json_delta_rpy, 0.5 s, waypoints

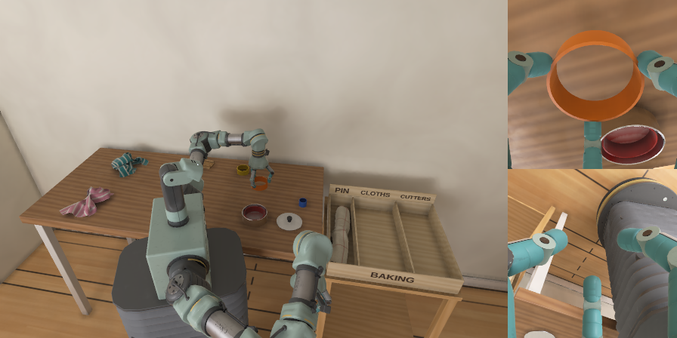R 365 -290 1041, -1 0 -100, -94 35 1, 49, tips 0 -32 146, 28 16 147, -28 16 146. L 376 473 945, 0 0 -100, 98 -18 0, 77, tips 0 49 146, 39 -22 146, -40 -23 146. Base. Camera 141 -808 1880, 14 82 -55, 98 -18 -2

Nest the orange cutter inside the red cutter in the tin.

{"right": {"position": {"x": -0.1, "y": -0.2, "z": 0.0}, "rotation": {"roll": 0.1, "pitch": -0.1, "yaw": 0.0}, "thumb": {"thumb_x": 0.0, "thumb_y": 0.2, "thumb_z": 0.0}, "index": {"index_x": 0.1, "index_y": 0.0, "index_z": -0.1}, "middle": {"middle_x": -0.1, "middle_y": 0.1, "middle_z": -0.1}}, "left": {"position": {"x": -37.5, "y": -111.5, "z": 0.1}, "rotation": {"roll": -0.4, "pitch": 0.2, "yaw": 0.0}, "grip": 0.44, "thumb": {"thumb_x": 0.0, "thumb_y": -9.9, "thumb_z": -1.1}, "index": {"index_x": -13.2, "index_y": 7.3, "index_z": -2.5}, "middle": {"middle_x": 12.8, "middle_y": 7.3, "middle_z": -2.5}}, "base": {"forward": -0.1, "left": 0.0, "turn_left": 0.0}}
